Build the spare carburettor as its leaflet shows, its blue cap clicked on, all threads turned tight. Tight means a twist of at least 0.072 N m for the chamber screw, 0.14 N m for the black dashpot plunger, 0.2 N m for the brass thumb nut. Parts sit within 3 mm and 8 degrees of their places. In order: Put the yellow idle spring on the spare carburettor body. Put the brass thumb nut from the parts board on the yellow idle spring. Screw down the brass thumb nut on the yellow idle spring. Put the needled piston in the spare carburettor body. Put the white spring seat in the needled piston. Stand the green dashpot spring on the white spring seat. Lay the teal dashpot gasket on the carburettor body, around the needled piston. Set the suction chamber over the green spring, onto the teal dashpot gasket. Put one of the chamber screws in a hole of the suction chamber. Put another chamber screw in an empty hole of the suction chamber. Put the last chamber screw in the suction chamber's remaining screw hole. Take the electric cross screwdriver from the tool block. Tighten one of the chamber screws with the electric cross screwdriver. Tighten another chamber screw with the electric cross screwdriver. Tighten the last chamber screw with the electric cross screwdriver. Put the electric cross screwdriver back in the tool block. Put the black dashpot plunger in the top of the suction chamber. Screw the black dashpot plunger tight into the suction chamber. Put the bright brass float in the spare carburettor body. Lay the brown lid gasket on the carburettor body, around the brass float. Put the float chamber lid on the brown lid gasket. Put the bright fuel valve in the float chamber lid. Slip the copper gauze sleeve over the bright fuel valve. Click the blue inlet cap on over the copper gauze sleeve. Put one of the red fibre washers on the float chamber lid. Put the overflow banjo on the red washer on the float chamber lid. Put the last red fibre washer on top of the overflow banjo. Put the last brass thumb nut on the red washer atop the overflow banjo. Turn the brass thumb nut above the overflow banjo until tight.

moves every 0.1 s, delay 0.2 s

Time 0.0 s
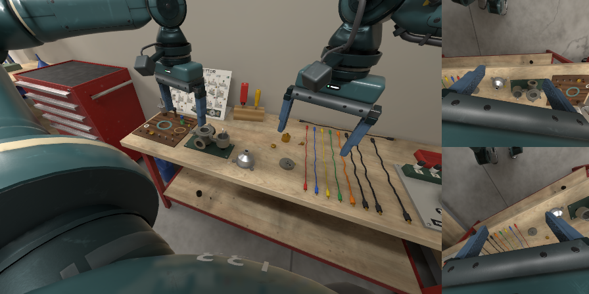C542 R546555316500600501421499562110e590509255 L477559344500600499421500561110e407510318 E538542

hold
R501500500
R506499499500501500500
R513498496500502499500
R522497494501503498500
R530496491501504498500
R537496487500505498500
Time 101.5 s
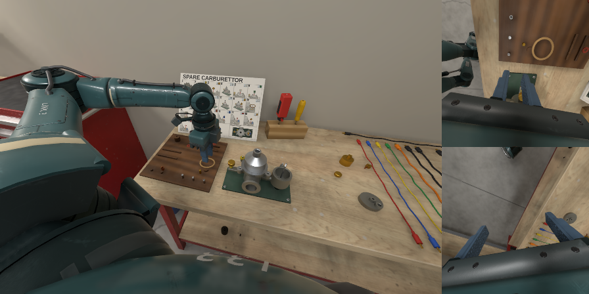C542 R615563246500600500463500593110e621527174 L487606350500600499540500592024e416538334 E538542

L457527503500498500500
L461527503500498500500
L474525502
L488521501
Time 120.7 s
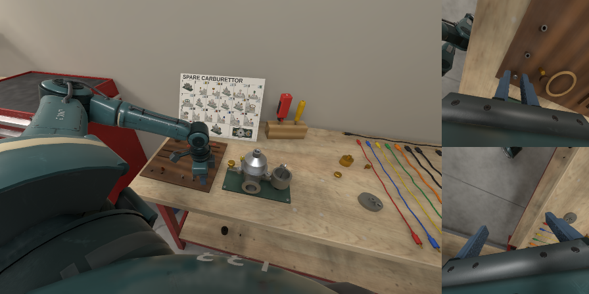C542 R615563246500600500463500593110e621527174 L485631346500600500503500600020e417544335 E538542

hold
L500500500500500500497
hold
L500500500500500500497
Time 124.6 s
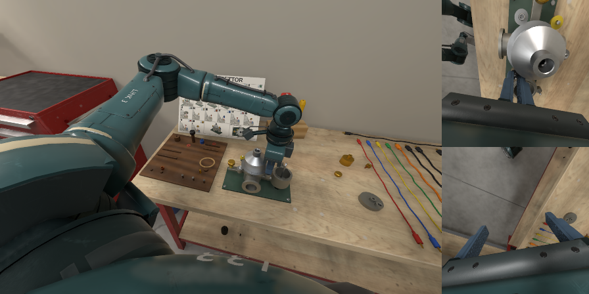C542 R615563246500600500463500593110e620526174 L540607338499600500537500593008e467535346 E538542

hold
hold
L500501500500500500508
hold
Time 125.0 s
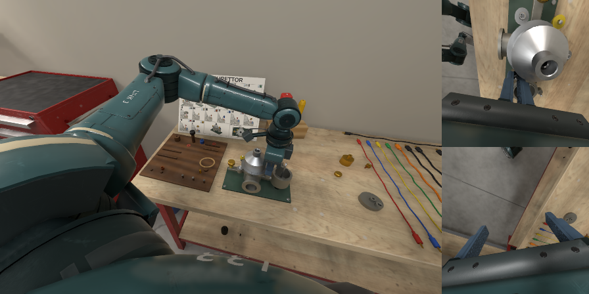C542 R615563246500600500463500593110e620526174 L540608338499600501537500593008e467536346 E538542

hold
hold
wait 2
R506501497500507500460 L500491500e500491499
R513502494500515500460 L499480500e497487499
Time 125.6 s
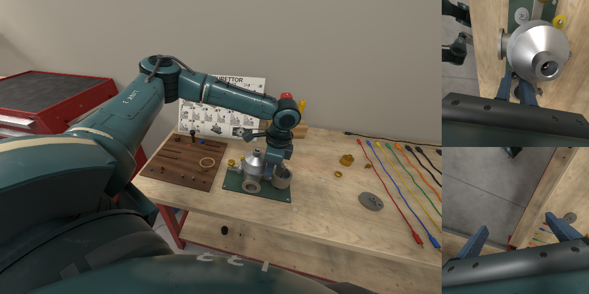C542 R615563246500600500463500593110e620526174 L540609338499600501537500593016e467536346 E538542

R521502490500524500460 L497467500e492485499
R526503488500530500462 L493459501e489481498
R529504486500534500500 L484457502
R530504485500535499500 L475459503
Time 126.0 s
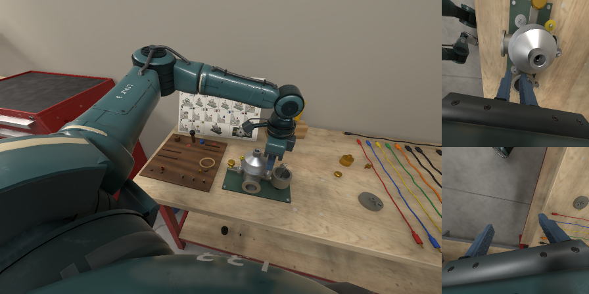C542 R621563243500600500489500599081e620528171 L539598338500600501537499593016e466531346 E538542

R529504486499535499500 L466467504
R529503486499535500500 L459475505
R530503486500535500500 L455478506
R530504486500535499500 L455478505
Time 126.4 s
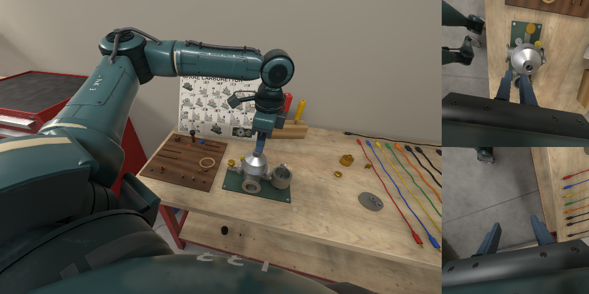C542 R634565237500600500541500591057e619531167 L527582339500600501537499593016e454524345 E538542

R530504486500535499500 L456479505500500500500e457500488
R530504486500534499500 L456479506e458502486
R529504486500534500500 L456479506e462505485
R528503486499533500500 L458480505e465506484
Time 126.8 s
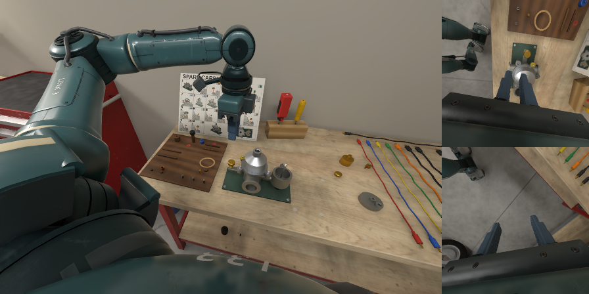C542 R648567230500600500582500557057e618533165 L507573342500600501537499593016e434525341 E538542

R522503489499526499500 L466484504
R516502493500518499500 L476489503
R509501497500510500500 L488495502
hold
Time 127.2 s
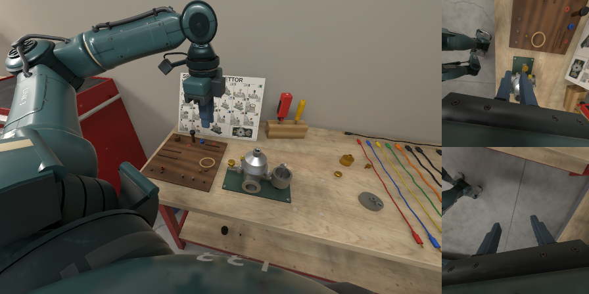C542 R658568225500600500599500517057e618534165 L491564344500600500537500593016e419527334 E538542

hold
hold
hold
B500499504
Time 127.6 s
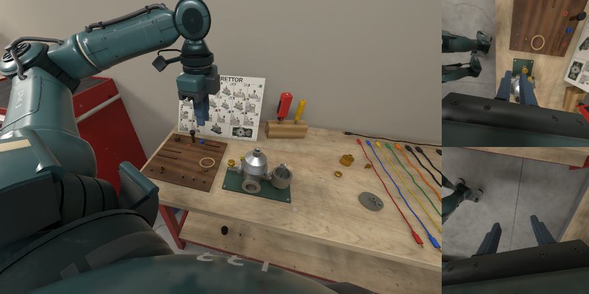C542 R660568225500600500599500511057e618533165 L489564344500600500537500593016e417528333 E538542

B500496510
B501493518
B501491525
B502489532
B502486539
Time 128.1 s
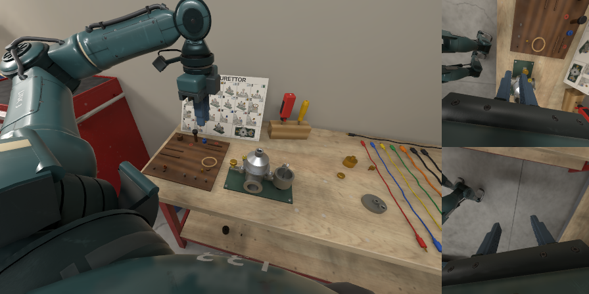C542 R660568225500600500599500512057e618533165 L489564344500600500537500593016e417528333 E538542

B503484546
B503482551
B503480557
B503478562
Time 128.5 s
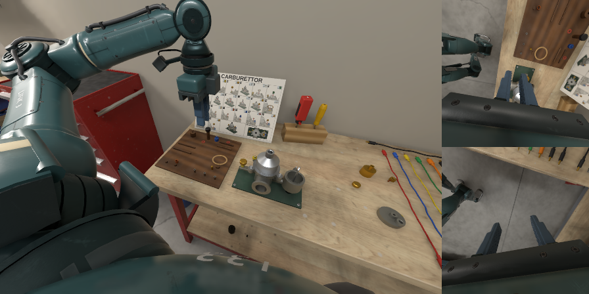C542 R660568225500600500599500512057e618533165 L489564344500600500537500593016e417528333 E538542

B504476567
B505474571
B505473575
B505473578
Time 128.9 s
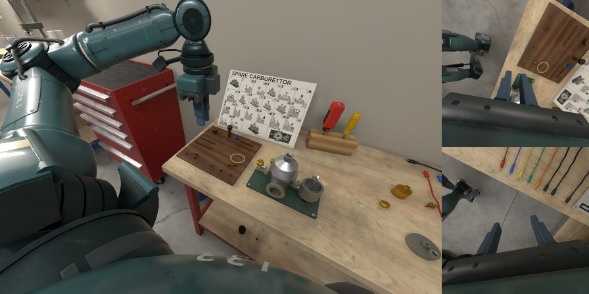C542 R660568225500600500599500512057e619533165 L489564344500600500537500593016e417528333 E538542

B505472580
L500500500 B506471582
B506471583
B506471583
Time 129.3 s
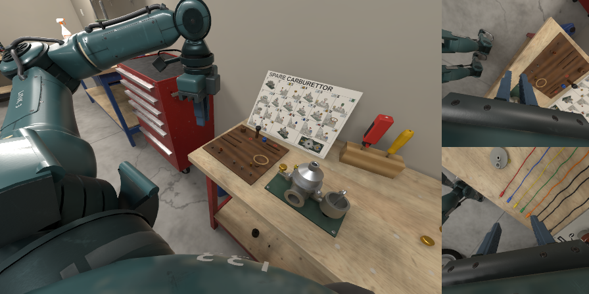C542 R660568225500600500599500512057e619533165 L489564344500600500537500593016e417528333 E538542

B505471583
B505471582
B505472580
L500500500 B506473578
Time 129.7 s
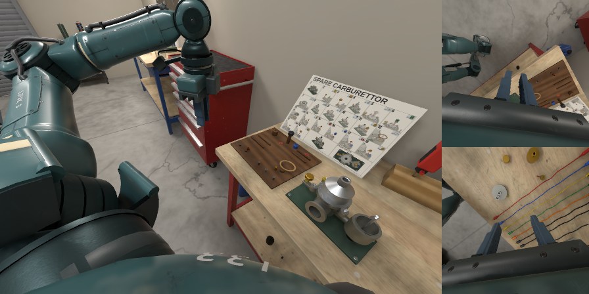C542 R660568225500600500599501512057e618533165 L489564344500600500537500593016e417528333 E538542

B505473576
B505474572
B504476568
B504478563
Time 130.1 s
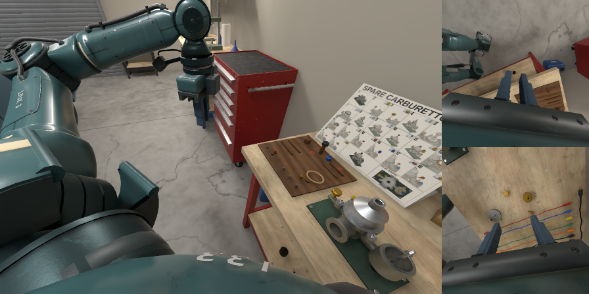C542 R660568225499600500599501512057e618533165 L489564344500600500537500593016e417528333 E538542

B503480558
B503482552
B503484546
B502486540
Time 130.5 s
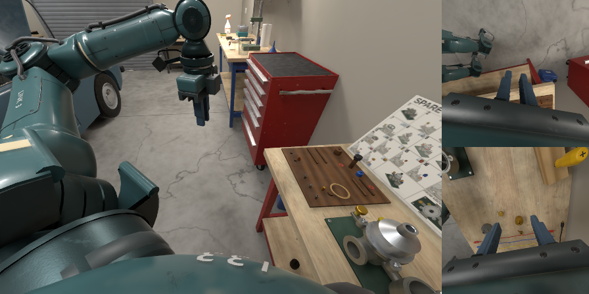C542 R660568225500600500599501512057e618533165 L489564344500600500537500593016e417528333 E538542

B502488534
B501490526
B501493519
B500496512
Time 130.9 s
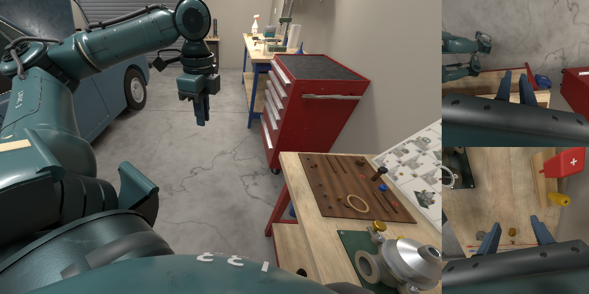C542 R660568225500600500599500512057e618533165 L489564344500600500537500593016e417528333 E538542

hold
hold
hold
hold
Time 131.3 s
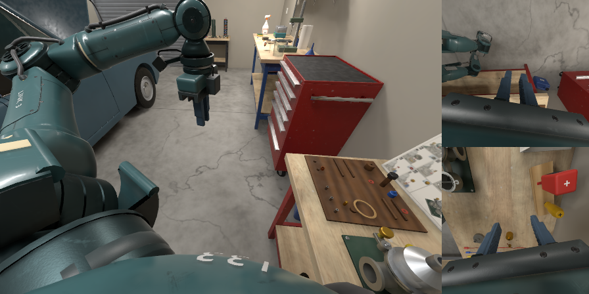C542 R660568225500600500599500512057e618533165 L489564344500600500537500593016e417528333 E538542

hold
E493500
E474500
E445501
E413501
